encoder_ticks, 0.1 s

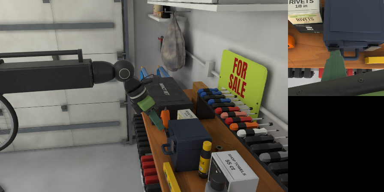R joints 87 247 -1 -60 169, 86 -894 128, 0 -50 -87, -97 -21 12, 0. Torso joints 831. Camera -609 -743 565, 91 -12 -40, -13 -99 -1
3042,247,2031,1364,3971,0,831

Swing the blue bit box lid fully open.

3073,220,2049,1418,3972,0,831
